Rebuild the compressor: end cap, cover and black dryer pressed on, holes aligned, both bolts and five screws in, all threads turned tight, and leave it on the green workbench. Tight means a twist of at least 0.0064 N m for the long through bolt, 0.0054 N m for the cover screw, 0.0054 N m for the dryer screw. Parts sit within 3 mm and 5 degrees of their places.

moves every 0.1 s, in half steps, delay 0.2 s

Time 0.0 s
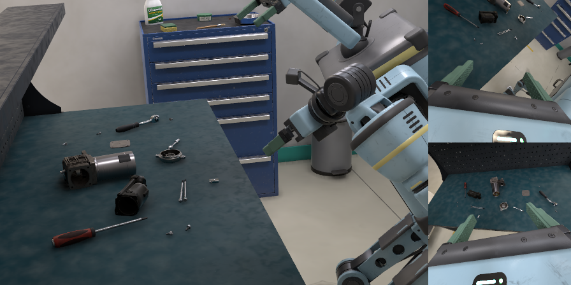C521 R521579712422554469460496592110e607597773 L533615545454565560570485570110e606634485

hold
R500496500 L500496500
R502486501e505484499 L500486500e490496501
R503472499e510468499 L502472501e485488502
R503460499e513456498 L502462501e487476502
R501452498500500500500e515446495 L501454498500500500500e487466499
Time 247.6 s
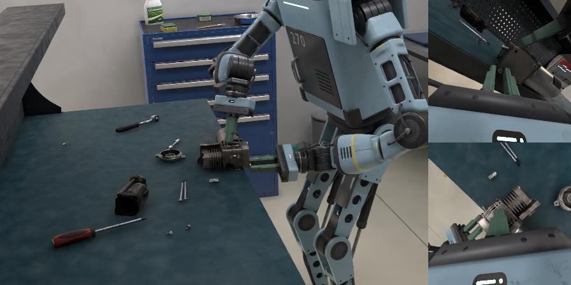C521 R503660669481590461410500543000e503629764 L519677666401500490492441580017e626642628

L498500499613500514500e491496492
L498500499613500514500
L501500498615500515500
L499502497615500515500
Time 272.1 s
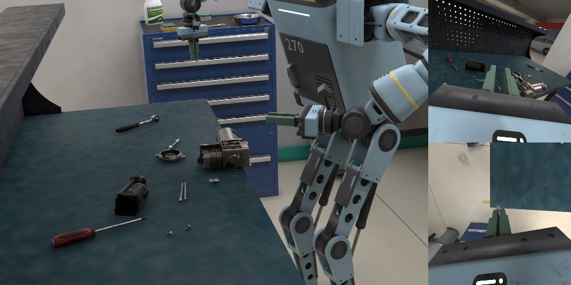C521 R475634842501600496409499458003e533537856 L528627621406500533533499594018e640576596

B497502473
B498501484
B499501494
hold
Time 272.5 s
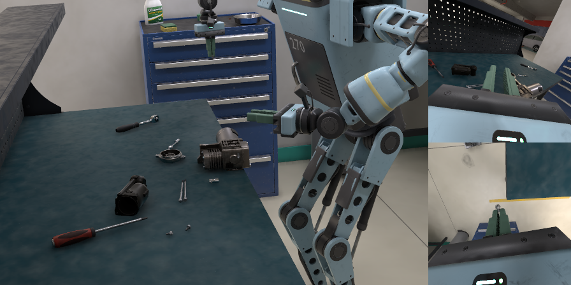C521 R489634852501600496405500468003e550537861 L518627627410500543543499590018e625576590

hold
hold
hold
hold
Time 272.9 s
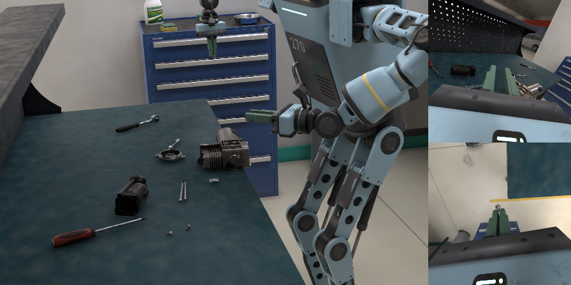C521 R489635853501600496405500468003e552537861 L518627627410500543543499590018e624576590

hold
R498502496
R493508491
R489512487501500503500e490514506
R483516481501502503500e488520509
R480520474501502503500e482526510
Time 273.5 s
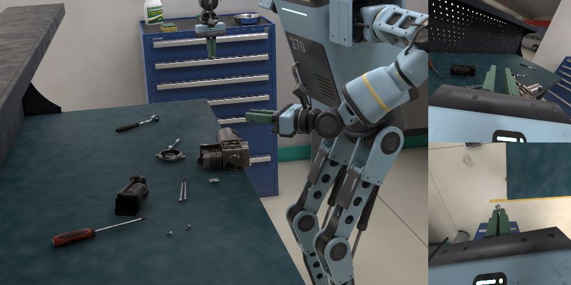C521 R488636852501600497405500468003e551537861 L518627627410500543543499590018e624576590

R477524468501502503500e479530511
R473524463500502504500e477534512
R471524459500500504500e474540512
R468524455501500505500e473548514
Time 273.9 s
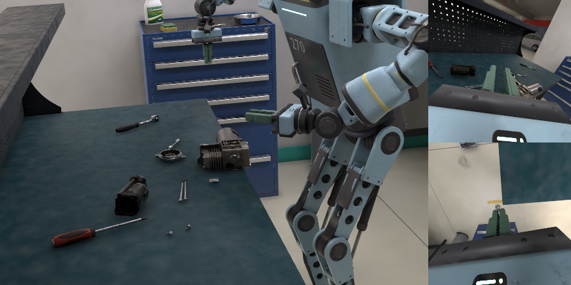C521 R483641845499600497405498470003e546545864 L518627627410500543543499590018e624576590

R469524451501500505500e469554512
R466522447500500504500e468560511
R468522444500500504500e465564507
R466518440501500505500e465568505
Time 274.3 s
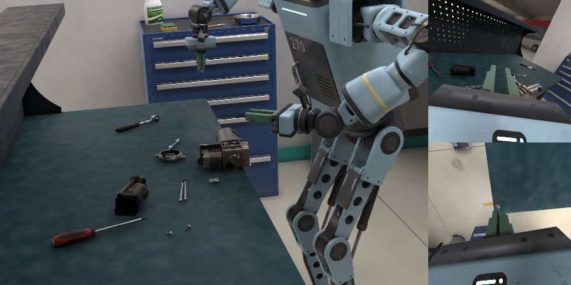C521 R476646834495600497405495470003e539557867 L518627627410500543543499590018e624576590

R465516437500500507500e462570498
R465514435500498507500e459574494
R466512428501498505500
R461506421501498505500
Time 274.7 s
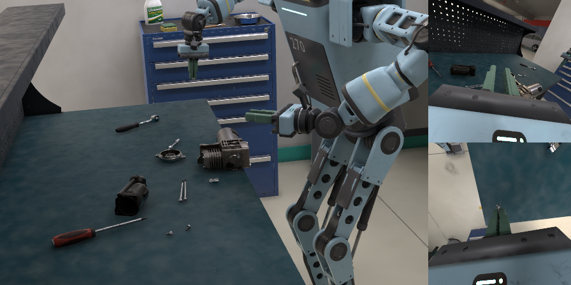C521 R468650821491600498405491470003e531573867 L518627627410500543543499590018e624576590

R463508413501496505500
R462500407500492507500e436560459
R462496403499490509500e433544453
R463490394499488509500e427534443
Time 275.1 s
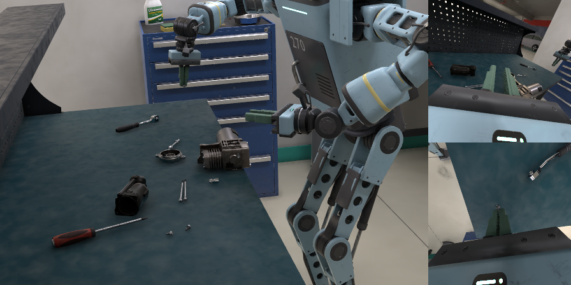C521 R460651802487599498407487466003e517587860 L518627627410500543543499590018e624576590

R466486384499486509500e424526432
R475488378501482510500e426520425
R489490370500476512500e432514420
R511500364498470511500e440516417
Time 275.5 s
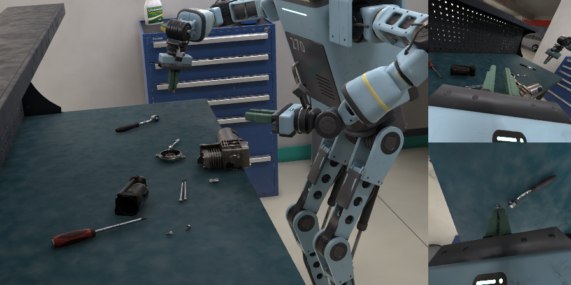C521 R452649777481598497412481456003e500594846 L518627627410500543543499590018e624576590

R533510363498466511500e450522416
R549516366498466511500e457528416
R554510371496466511500
R555504381495468509500
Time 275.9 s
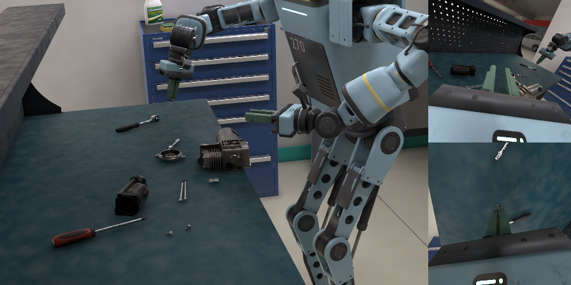C521 R457650747474596491427474437003e488598827 L518627627410500543543499590018e624576590

R554496390495472509500
R552490398495474509500
R551484407496478507500
R548478417496482507500
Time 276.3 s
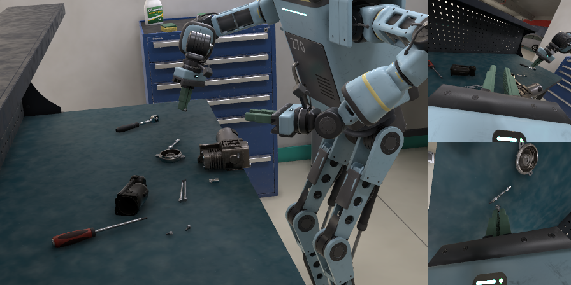C521 R469650722471594481445467423003e482603809 L518627627410500543543499590018e624576590

R545476424494484506500
R543476432494486506500e497506438
R540478440497488505500e500506442
R538478448497490505500e501502447
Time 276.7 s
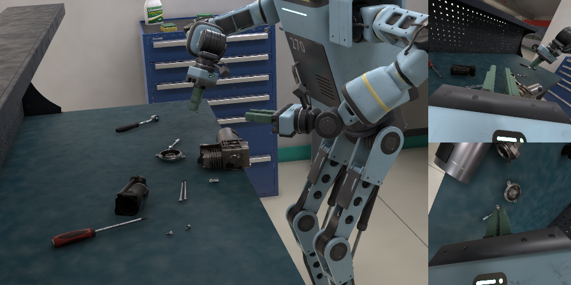C521 R477646707469592475455463419003e480603797 L518627627410500543543499590018e624576590

R535480458496492502500e502500454
R530482465496494502500e502500462
R526484471498496503500
R521486477499496502500
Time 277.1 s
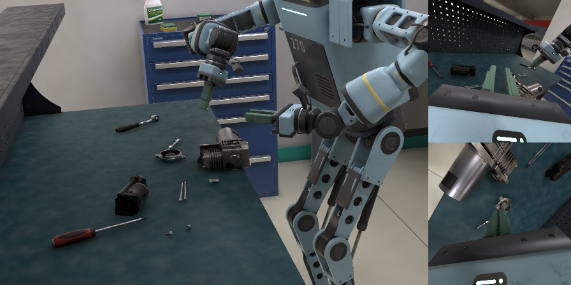C521 R485641696468590471462460416003e480604785 L518627627410500543543499590018e624576590

R515492483499496502500
R508496491
R504498498
hold
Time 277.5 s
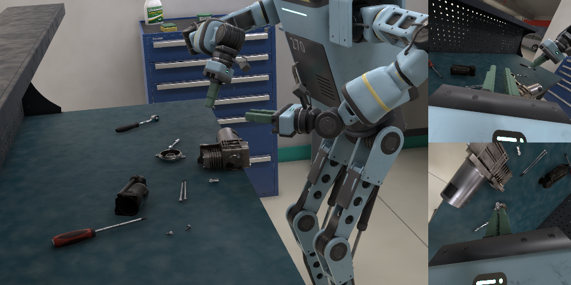C521 R489639691467589469466458416003e481603778 L518627627410500543543499590018e624576590

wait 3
R500502500
hold
hold
L486512547500498500503
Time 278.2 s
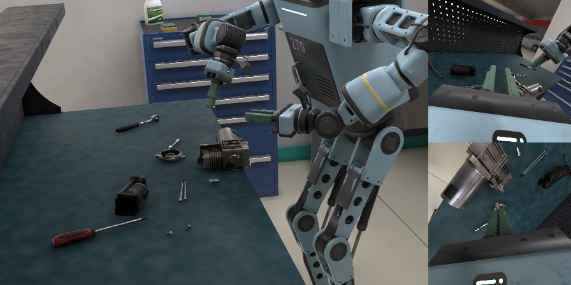C521 R490639691467589469466458416003e481603778 L518627627410500543543499590018e624576590

L471522592
L465524609500498500500
L468524609
L473522596500498500500
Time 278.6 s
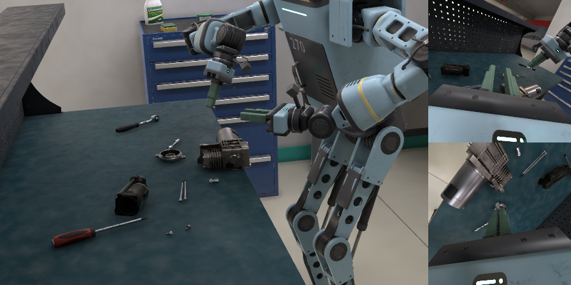C521 R490639691467589469466458416003e481603778 L513630643409500541541499591021e624593591

L477518582
L476516579e473586533
L474516582498498499500e451566524
R500502500 L472518586e439560524
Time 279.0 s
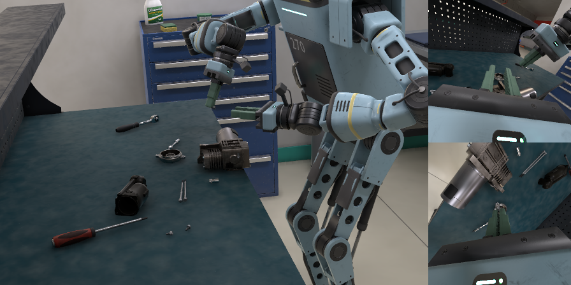C521 R490639691467589469466458416003e481603778 L508634663408499540540499592021e621618599

L471522592498498499500e431566533
R500500500498500499500 L468524600e425570544
L477520577e441552540
L490508536e474522520
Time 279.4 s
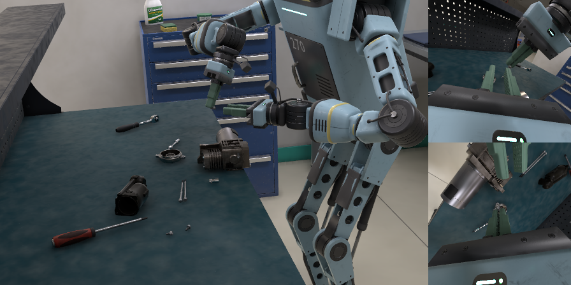C521 R490639691467589469465458416003e481603779 L501639683408500538538500592021e606633607

R500500500 Le495504504
L502500497500498500500
hold
hold
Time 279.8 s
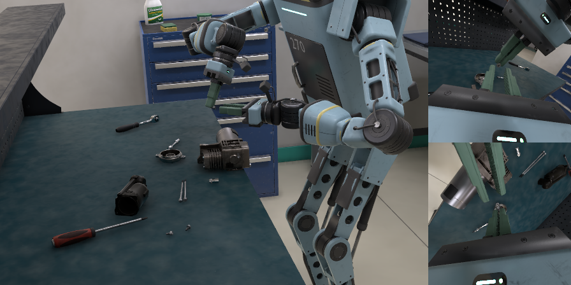C521 R490639691468589469465458416003e481603779 L500640688408500538538500592021e603636610

hold
hold
L490500501
L478498506499502502500
L477498507
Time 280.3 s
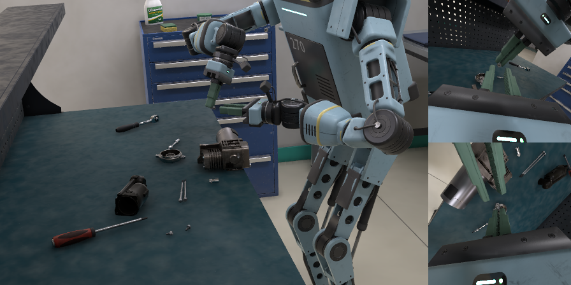C521 R490639691468589469465458416003e481603779 L500640688407500538538500593021e603636610

L481500508
L483500506
L485500505
hold
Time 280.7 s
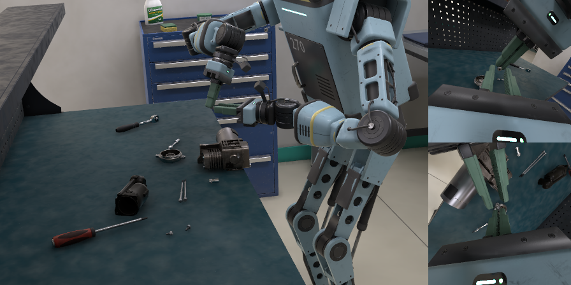C521 R489639691468589469465458416003e481603779 L496640689408500539539501592021e599637611

hold
L500500500500500500479
hold
hold
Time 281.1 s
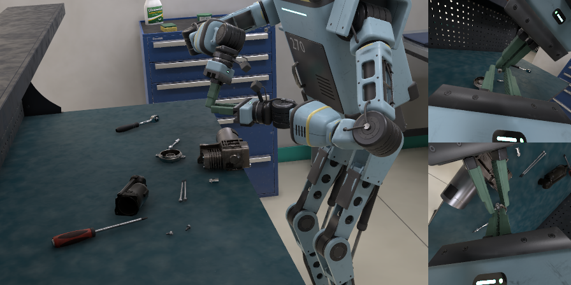C521 R490639691468589469465458416003e481603779 L494640690408500539539501592018e597638612

hold
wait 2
R500500500500500500513
hold
hold
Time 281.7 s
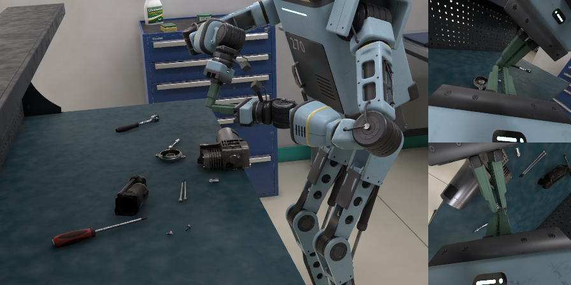C521 R489639691468589469465458416008e481603779 L494640690408500539539501592008e597638612

hold
R505490503
R511474509
R513468510499504497484
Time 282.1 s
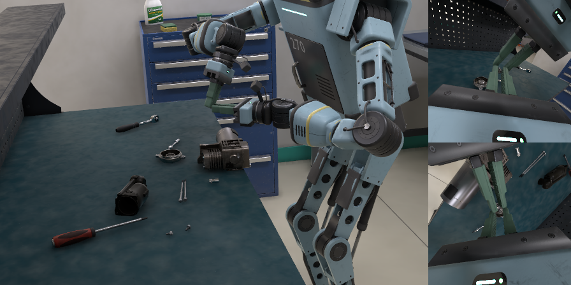C521 R490639691468589469465458416016e481603779 L494640690408500539539501592008e597638612

R515472506497512493500
R516488493491528488500 L522512487501494498500
R519508476485546479500 L563532465501484498500e580502503
R522526464481562470500 L591550449502472501500e613502514
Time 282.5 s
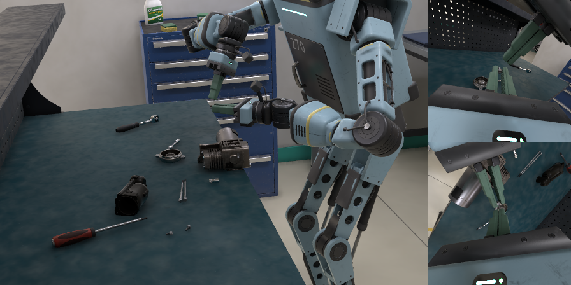C521 R493633692469590469454457422000e481602777 L496641689407500537537500593008e599638612

R522534455477572465500 L596562445502464501500e611502524
R522540452475578464500e531546463 L594570444502460501500e596498527
R520544451475580464500e529540466 L592574443500458500500
R520540451473578463500 L568562448500462500500
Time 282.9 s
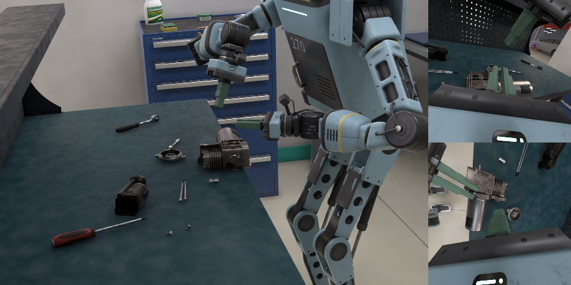C521 R497639684475592469417463458000e485611771 L513651679401500517517499599008e617638614

R523542451473578463500 L531552456502470501500
R518548455476572467500 L503534467502480501500
R514562462480560472500 L498514485500490500500
R510554476486540480500
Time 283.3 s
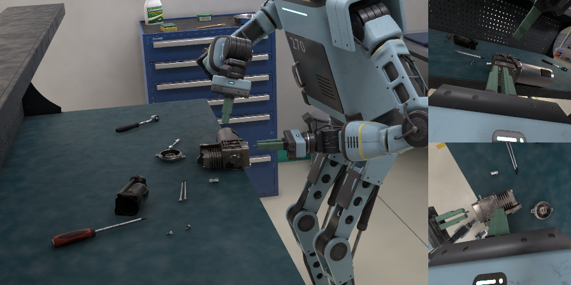C521 R502650672481591464404490525000e496625762 L525664667400499491491499600008e629639620

R506526490
R501504498498504499500 L499500502
hold
hold
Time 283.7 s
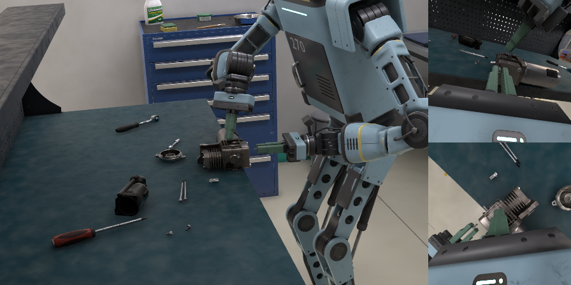C521 R503657669482591462410500543000e501630761 L524664667401500490490499599008e630639621

R500504500
R500508500
R499512502
R499514502
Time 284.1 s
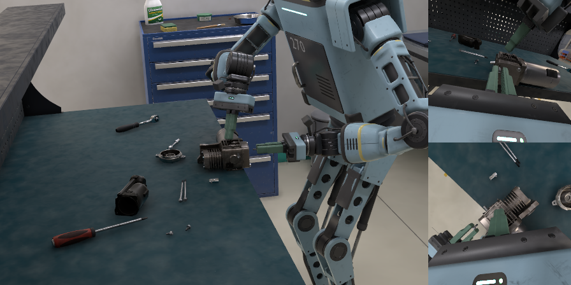C521 R503657669482591462410500543000e501630762 L524665667401500490490499599008e629639621

R500514500
R500514500
R500516500
R500518500
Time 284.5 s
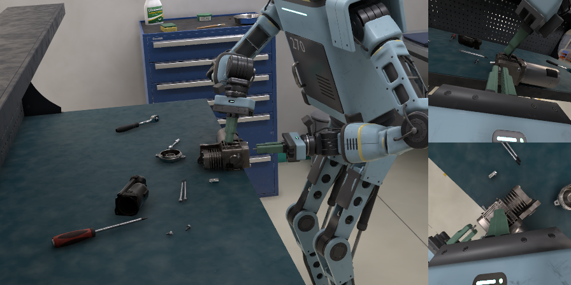C521 R503660669482591462410500543000e501631762 L524664667401500490490499599008e629639621

R500520500
hold
hold
R500522500 L497500498501500498500
L490500497
